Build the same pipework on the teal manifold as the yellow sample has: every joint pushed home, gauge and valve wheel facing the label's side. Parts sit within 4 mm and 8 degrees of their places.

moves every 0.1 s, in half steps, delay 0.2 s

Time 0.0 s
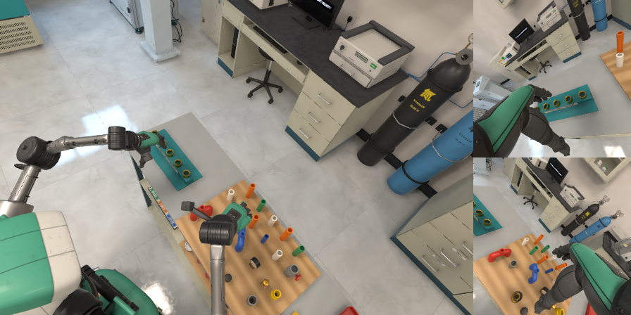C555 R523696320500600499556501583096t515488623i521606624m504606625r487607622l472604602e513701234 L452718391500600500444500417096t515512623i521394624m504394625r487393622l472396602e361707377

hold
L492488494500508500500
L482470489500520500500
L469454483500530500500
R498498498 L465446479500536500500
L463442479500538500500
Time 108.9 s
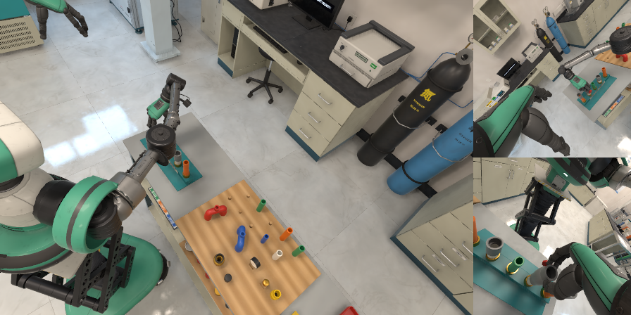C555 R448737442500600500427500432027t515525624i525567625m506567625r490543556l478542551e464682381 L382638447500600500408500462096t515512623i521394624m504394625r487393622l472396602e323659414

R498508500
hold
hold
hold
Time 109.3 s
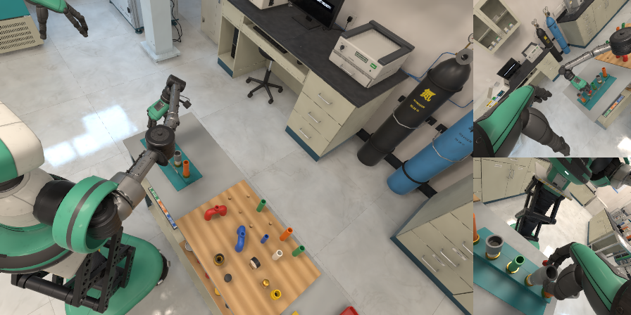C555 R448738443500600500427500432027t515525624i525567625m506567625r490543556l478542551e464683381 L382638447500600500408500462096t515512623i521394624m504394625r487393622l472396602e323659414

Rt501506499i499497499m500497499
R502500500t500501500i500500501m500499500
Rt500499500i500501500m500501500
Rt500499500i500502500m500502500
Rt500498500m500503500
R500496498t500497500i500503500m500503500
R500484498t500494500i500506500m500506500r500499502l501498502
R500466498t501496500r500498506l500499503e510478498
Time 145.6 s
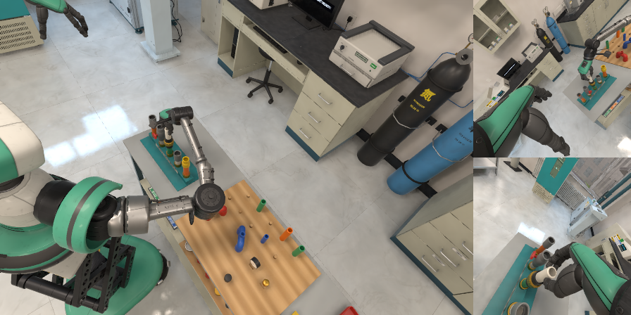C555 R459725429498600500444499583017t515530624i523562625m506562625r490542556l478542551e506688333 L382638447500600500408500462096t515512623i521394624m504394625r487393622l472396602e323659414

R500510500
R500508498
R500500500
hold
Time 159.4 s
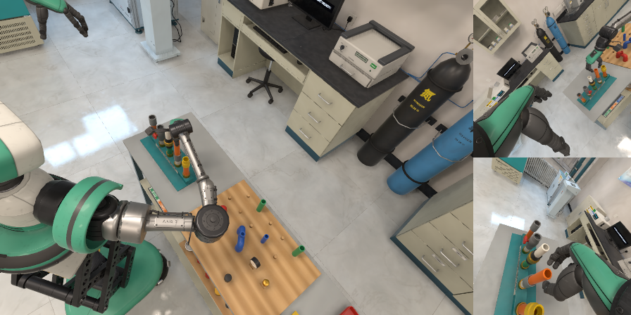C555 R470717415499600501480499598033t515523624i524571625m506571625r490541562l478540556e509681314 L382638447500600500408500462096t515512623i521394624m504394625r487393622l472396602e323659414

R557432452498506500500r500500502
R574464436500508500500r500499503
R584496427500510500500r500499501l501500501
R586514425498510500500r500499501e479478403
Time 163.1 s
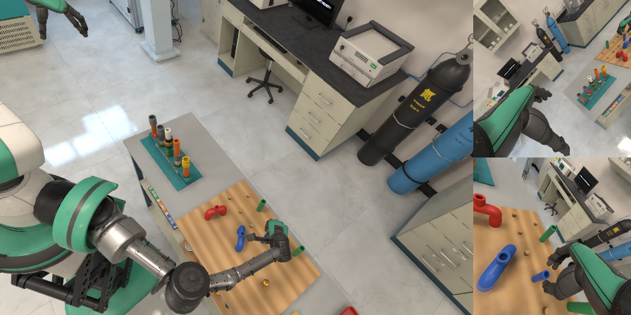C555 R570757332500600499522501598026t515526624i524567625m507567625r490540566l479539560e497681273 L382638447500600500408500462096t515512623i521394624m504394625r487393622l472396602e323659414

R500516500t500503500i500496500m500496500
Rt500503500i500496500m500496500
R500502500t500504500i500495500m500496500
Ri500495500m500496500
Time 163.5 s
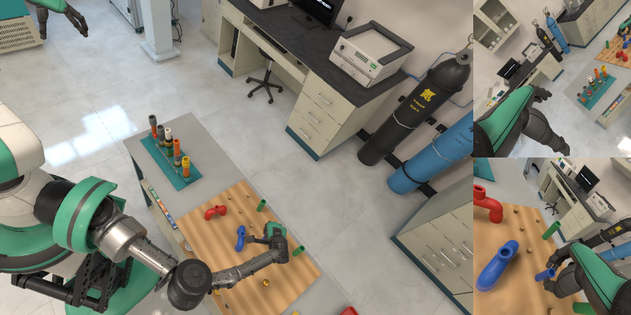C555 R570761332499600500522501598018t515529624i524562625m507562625r490540566l479539560e498682275 L382638447500600500408500462096t515512623i521394624m504394625r487393622l472396602e323659414

Rt500499500i500495500m500495500
Rt500502500i500499500m499500500
Rt501508498i499498499m499499499r500501499l500501499
R500492500t501514496i499497498m500498498r500500497l501500497
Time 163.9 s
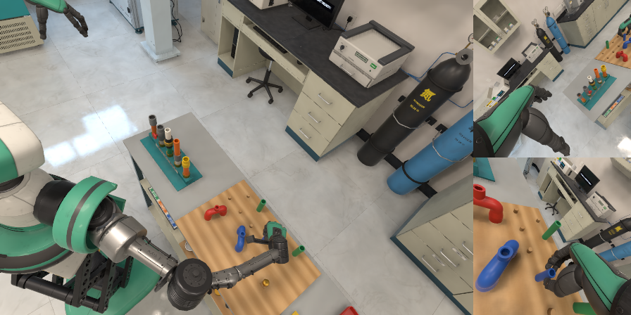C555 R570761332499600500522501598015t515529625i524559626m507559625r490540566l479539560e498682275 L382638447500600500408500462096t515512623i521394624m504394625r487393622l472396602e323659414

R498476500i499495498m500495498l501501497
R492454508i499493498m500494498r500500497
R485436518500498500500r500500497l501500498
R471430537500496500500r500500497l500500498
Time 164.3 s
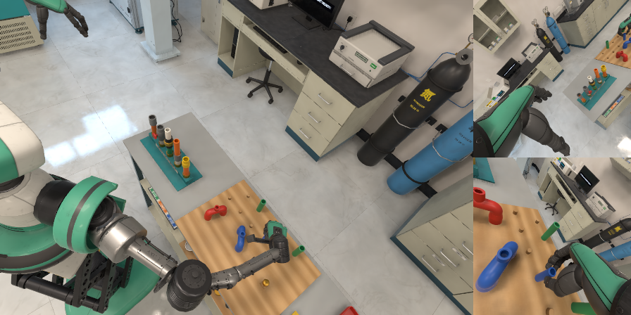C555 R569757332499600500522501598012t515533624i524560625m506560625r490540563l479540557e497680273 L383638447500600500408500462096t515512623i521394624m504394625r487393622l472396602e323659414

R454434559500492500500t501511497r500500497l500500498
R438440574500490500500
R431448582500486500500r500501497l500501498
R425452582500486500500
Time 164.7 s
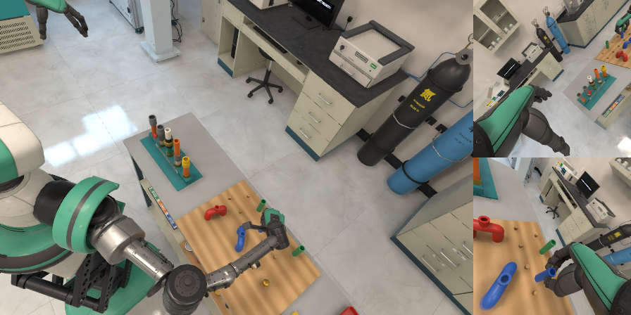C555 R561743343500600499517501598012t515532624i524559626m506559625r490540560l479540554e495676270 L382638447500600500408500462096t515512623i521394624m504394625r487393622l472396602e323659414

R421456583500484500500
R418456581500484500500r500501498l500501498
R418458579502482502500e508500512
R416460577502482502500e513504518
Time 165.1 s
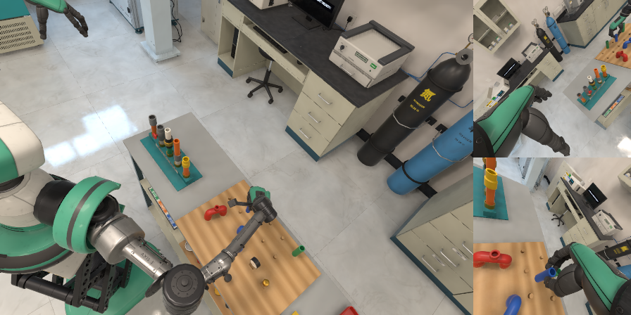C555 R545734360500600499507501600012t515532624i524559626m506559625r490541557l478541552e495673271 L382638447500600500408500462096t515512623i521394624m504394625r487393622l472396602e323659414

R414460575500482500500r499501499e513504518
R410460571500482500500
R408462569500484500500
R406464567500484502500
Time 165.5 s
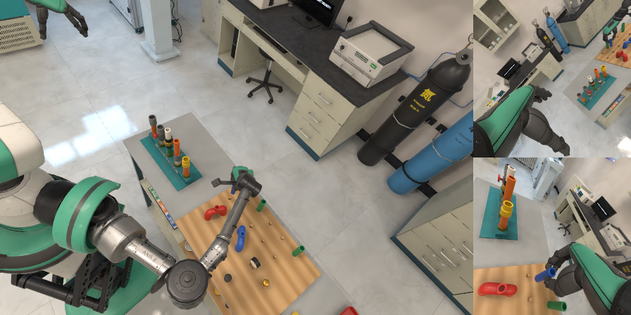C555 R528726375500600499494501600012t515532624i524559626m506559625r490542556l478542551e498673275 L382638447500600500408500462096t515512623i521394624m504394625r487393622l472396602e323659414

R404466565500482502500
R402468563500482500500
R400470561502484500500
R400476557502486500500
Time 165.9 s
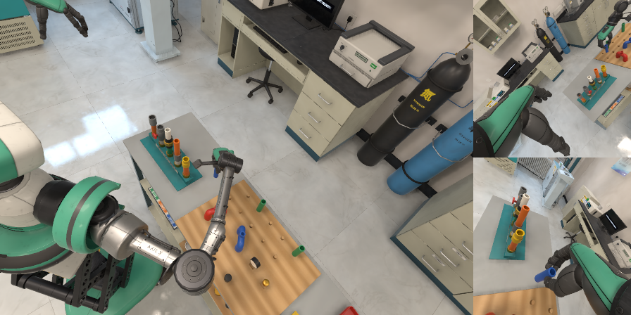C555 R508719388500600499482501598012t515532624i524559626m506559625r490542556l478542551e502673282 L382638447500600500408500462096t515512623i521394624m504394625r487393622l472396602e323659414

R402484551500486502500
R409490545500488500500
R423496536500490500500
R445506526
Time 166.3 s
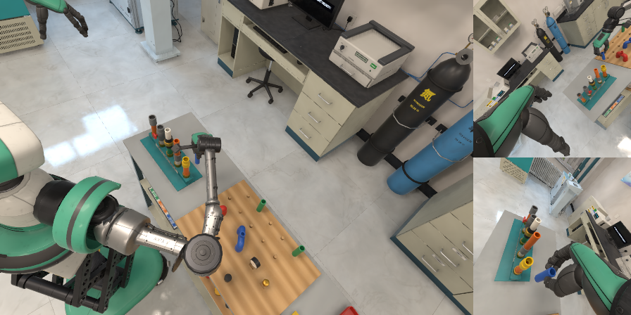C555 R489716399500600499473501596012t515532624i524559626m506559625r490542556l478542551e506675293 L382638447500600500408500462096t515512623i521394624m504394625r487393622l472396602e323659414

R468514515502496502500
R486516506
hold
R500502498500500500500
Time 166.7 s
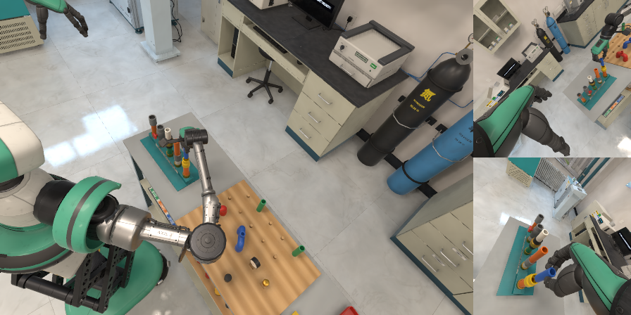C555 R481718403500600500470500595012t515532624i524559626m506559625r490542556l478542551e508676298 L382638447500600500408500462096t515512623i521394624m504394625r487393622l472396602e323659414

hold
hold
R500500500
R500502498502500500500
R502504498504500500500
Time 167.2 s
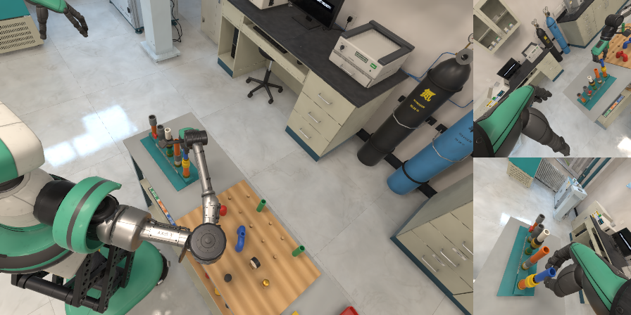C555 R481718403500600500470500595012t515532624i524559626m506559625r490542556l478542551e508676298 L382638447500600500408500462096t515512623i521394624m504394625r487393622l472396602e323659414

R502504496506500502500
R502504496
R500506496504500500500
R498510498502500500500
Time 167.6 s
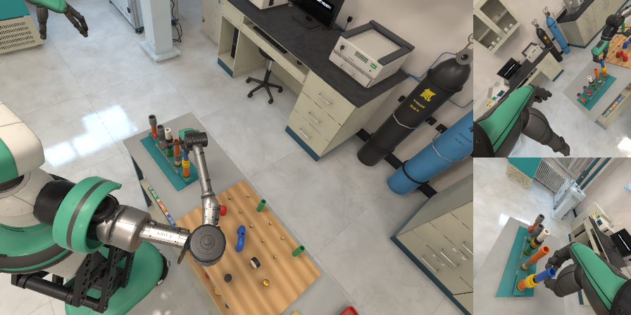C555 R481719402499600503470497595012t515532624i524559626m506559625r490542556l478542551e507676296 L382638447500600500408500462096t515512623i521394624m504394625r487393622l472396602e323659414

R500512500
R500512500
R500510500
R500510500
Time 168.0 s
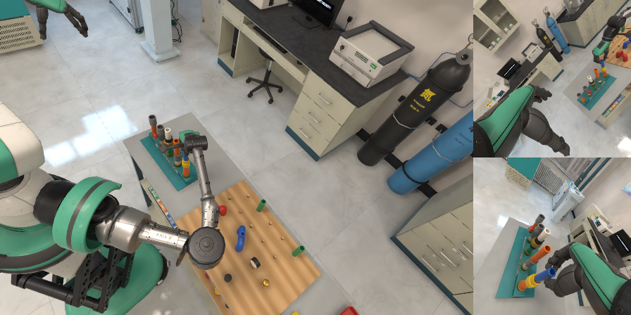C555 R481721402499600504470496595012t515532624i524559626m506559625r490542556l478542551e507676295 L382638447500600500408500462096t515512623i521394624m504394625r487393622l472396602e323659414

R500510500
R500512500
R500512500
R500510500
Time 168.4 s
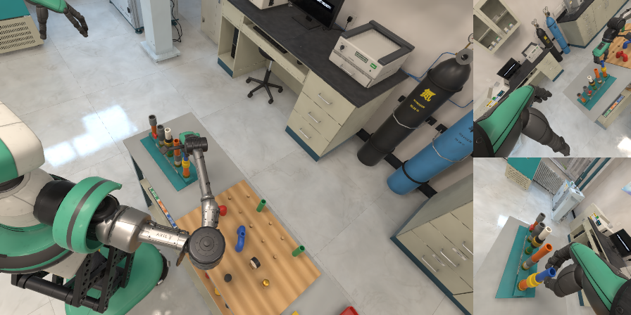C555 R481723402499600504470496595012t515532624i524559626m506559625r490542556l478542551e507676295 L382638447500600500408500462096t515512623i521394624m504394625r487393622l472396602e323659414

R500510498t501511497i498493497r500501500
R500510498
hold
R500504500
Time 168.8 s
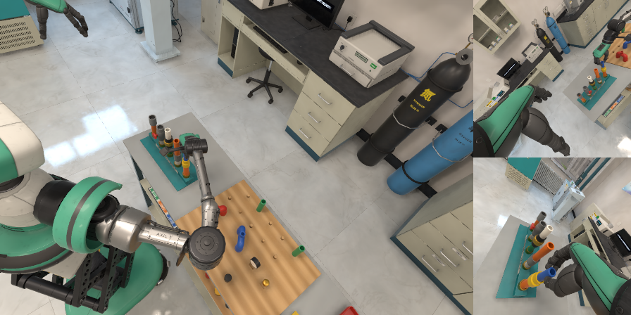C555 R481726402499600504470496595012t515532624i524559625m506559625r490542556l478542551e507676295 L382638447500600500408500462096t515512623i521394624m504394625r487393622l472396602e323659414

hold
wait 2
R500502500t500505499i499497499m500497499
R500500500t499500500i500499500m500499500
Rt500499500i500501500m500501500
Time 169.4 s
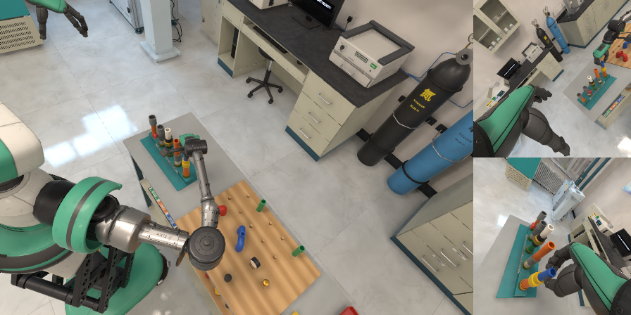C555 R481726402499600504470496595014t514531624i524560625m506559625r490543556l478542551e507676295 L382638447500600500408500462096t515512623i521394624m504394625r487393622l472396602e323659414

Rt500499500i500502500m500502500
Rt500499500i500503500m500503500
R500498500t500498500i500503500m500503500
R500484498t501494500i500507500m500507500r500500503l501498502
R502466498t501496500r500499504l501497503
R508444496500504500500m500505500r500497505l500498505
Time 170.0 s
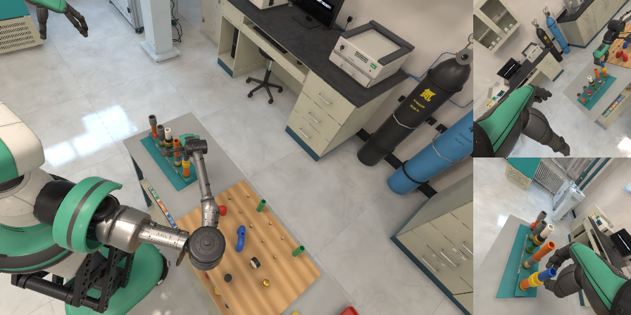C555 R481726402499600504470496595019t514529624i524563625m506563625r490543556l478542551e507676295 L382638447500600500408500462096t515512623i521394624m504394625r487393622l472396602e323659414

R516430492500508500500t500499500i500502500r500498505
R537432479500520500500t500494500i500506500m500506500r500500504l500500502
R557446468500530500500m500506500r500501503l501500502e489496460
R567468460500538500500r500500502
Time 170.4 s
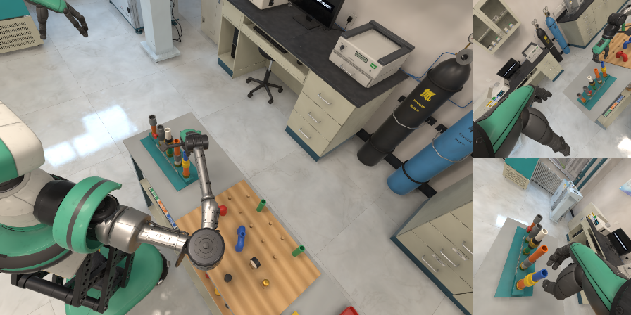C555 R483714401500600504473496596029t515525624i524569625m506569625r490540562l478539556e506674292 L382638447500600500408500462096t515512623i521394624m504394625r487393622l472396602e323659414

R565486460500540500500r500500502l501500502
R559502460498540500500l500500502
R555508462498540500500r500499501
R551512462498540500500
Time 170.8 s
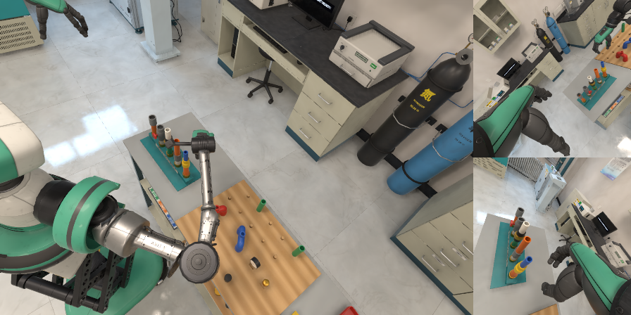C555 R496709393500600504500496600039t515520624i524574625m506574625r490541565l479539558e502673282 L382638447500600500408500462096t515512623i521394624m504394625r487393622l472396602e323659414

R549516462500540500500
R545518463500540500500
R541520463500540500500
R539520463498538500500e483496473
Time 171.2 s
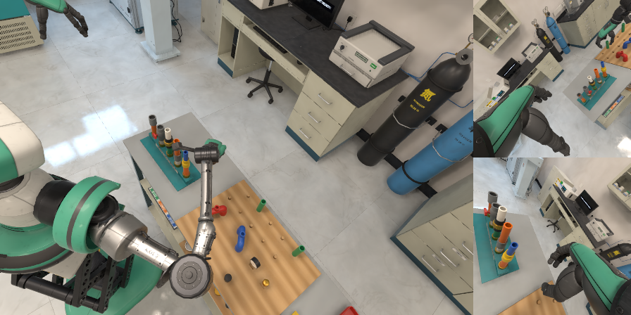C555 R507712385501600503528497596040t515520624i524574625m506575625r490540566l478539559e498671275 L382638447500600500408500462096t515512623i521394624m504394625r487393622l472396602e323659414

R539520461498538500500e483498475
R535520461498540500500e485498478
R533524461498540500500
R531524463500540500500
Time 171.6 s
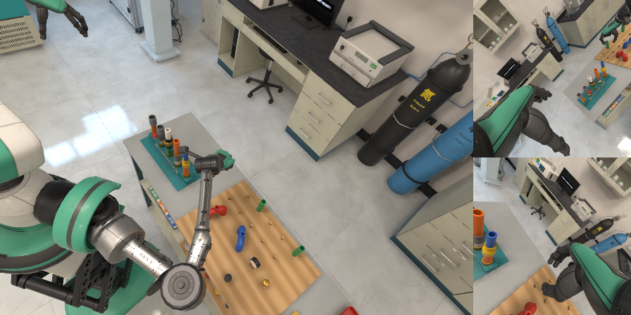C555 R515716377501600502553497585040t515520624i524574625m506575625r490540566l478539559e495670270 L382638447500600500408500462096t515512623i521394624m504394625r487393622l472396602e323659414

R531524461500540500500
R527522461500540500500
R527524461498540500500
R525524461498540500500
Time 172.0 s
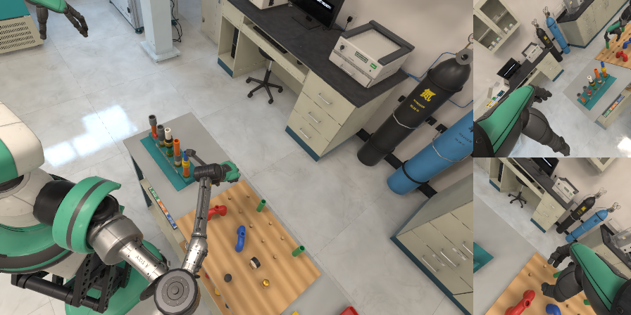C555 R521721370502600502575498566040t515520624i524574625m506575625r490540566l478539559e492669267 L382638447500600500408500462096t515512623i521394624m504394625r487393622l472396602e323659414

R525524459498540500500
R523524459500540500500
R521524457500540500500e496502496
R519526457500538500500e496502496
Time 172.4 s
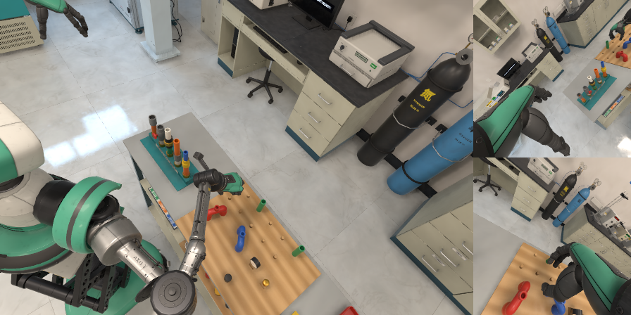C555 R527725361502600501590498543040t515520624i524574625m506575625r490540566l478539559e491667265 L382638447500600500408500462096t515512623i521394624m504394625r487393622l472396602e323659414

R517524457498538500500e498502496
R517526457498540500500
R517524457498540500500
R515526456500540500500
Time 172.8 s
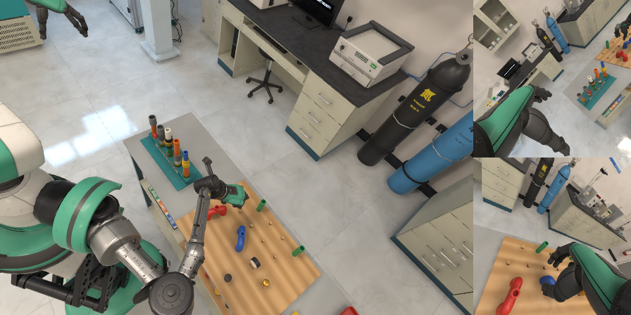C555 R530731353502600500599498517040t515520624i524574625m506575625r490540566l478539559e490668265 L382638447500600500408500462096t515512623i521394624m504394625r487393622l472396602e323659414

R513526454500540500500
R513526452500540500500
R513526452498540500500
R511528452498540500500
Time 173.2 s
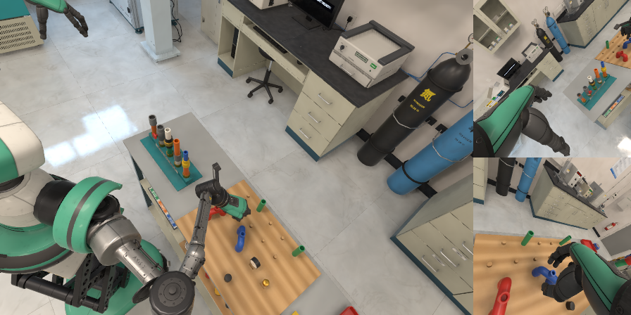C555 R533736344502600500599498488040t515520624i524574625m506575625r490540566l478539559e490667265 L382638447500600500408500462096t515512623i521394624m504394625r487393622l472396602e323659414

R506528450500540502500
R506528448500540502500
R504528446500540500500e498506496
R504528444500540500500e496508494
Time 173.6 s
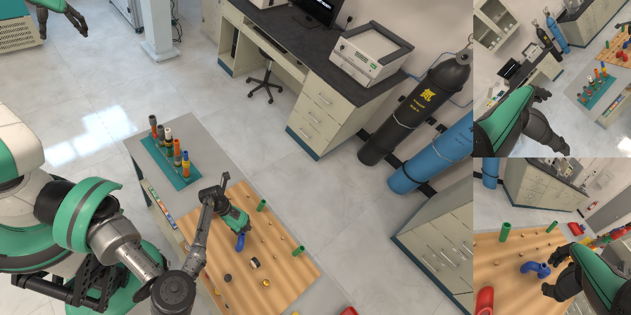C555 R535742333501600499592499461040t515520624i524574625m506575625r490540566l478539559e490667265 L382638447500600500408500462096t515512623i521394624m504394625r487393622l472396602e323659414

R502528444500540500500
R500530440498538502500
R498530440500538500500
R498532436500540500500
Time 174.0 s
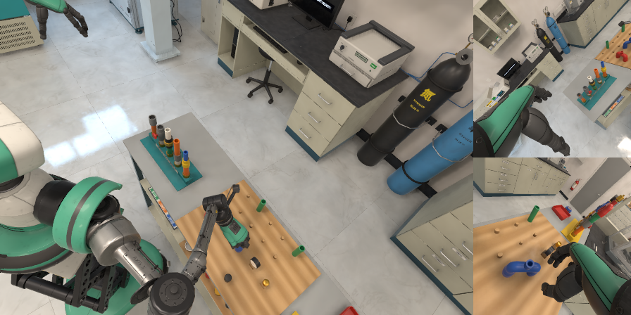C555 R536748320501600499575499434040t515520624i524574625m506575625r490540566l478539559e489668263 L382638447500600500408500462096t515512623i521394624m504394625r487393622l472396602e323659414

R496532432500540500500
R492532426500540502500
R490530424500538500500e484504485
R488526428500536500500e481506483
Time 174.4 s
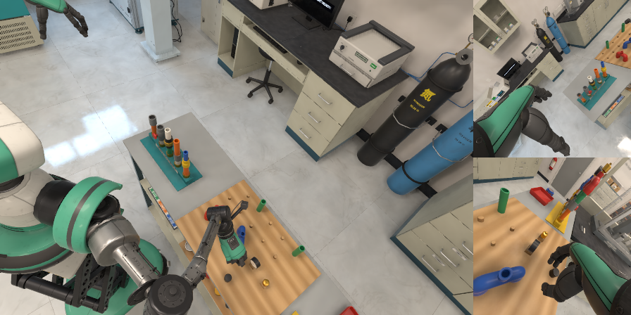C555 R535754309500600499557499418040t515520624i524574625m506575625r490540566l478539559e487667261 L382638447500600500408500462096t515512623i521394624m504394625r487393622l472396602e323659414

R488522438500530500500e484504485
R491524460500518502500
R495522482
R498516496500502500500
